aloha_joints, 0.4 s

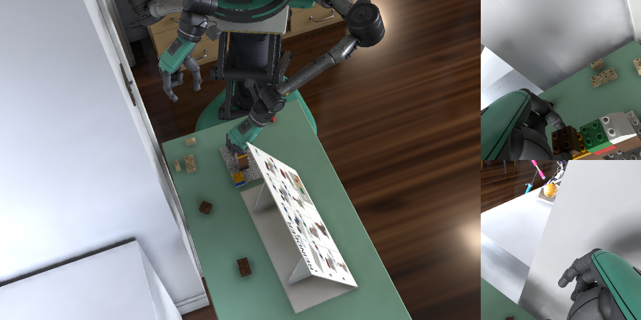R joints 121 1 -62 52 45 -114 90, 633 -36 485, 20 16 -97, 61 -79 0, 29, tips 15 16 124, 15 77 125, 7 44 74, -10 40 66, -21 39 59. L joints 113 42 -115 100 96 -34 3, 552 59 121, -1 -3 -100, -61 80 -2, 13, tips 10 -28 123, 17 -67 125, 7 -45 62, -10 -43 56, -22 -42 51. Torso joints 186. Base. Camera 1466 322 1546, -52 -15 -84, -15 98 -8
[1.969, 0.733, -2.003, 1.741, 1.669, -0.592, 0.051, 0.13, 0.010, -0.028, 0.123, 0.017, -0.067, 0.125, 0.007, -0.045, 0.062, -0.010, -0.043, 0.056, -0.022, -0.042, 0.051, 2.106, 0.024, -1.088, 0.912, 0.782, -1.998, 1.574, 0.30, 0.015, 0.016, 0.124, 0.015, 0.077, 0.125, 0.007, 0.044, 0.074, -0.010, 0.040, 0.066, -0.021, 0.039, 0.059, 0.186, 0.000, 0.000, 0.000]

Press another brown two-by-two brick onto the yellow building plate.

[1.980, 0.731, -2.019, 1.759, 1.626, -0.583, 0.139, 0.00, 0.021, -0.066, 0.106, 0.022, -0.029, 0.106, 0.007, -0.045, 0.062, -0.010, -0.043, 0.055, -0.022, -0.042, 0.051, 2.106, 0.025, -1.087, 0.913, 0.783, -1.999, 1.574, 0.30, 0.015, 0.016, 0.124, 0.015, 0.078, 0.125, 0.007, 0.044, 0.074, -0.010, 0.040, 0.066, -0.022, 0.039, 0.059, 0.186, 0.000, 0.000, 0.000]
